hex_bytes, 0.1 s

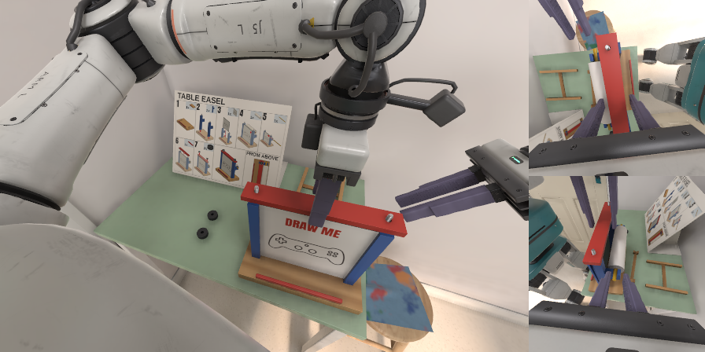R 270 308 229, -70 70 10, 27 13 95, 28. L 96 282 217, 0 100 0, -27 0 -96, 58. Base. Camera 543, 0 70 71, 100 0 0

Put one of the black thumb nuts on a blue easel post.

800800800800800800C8A7F27D37657FF8007C88B8800800800
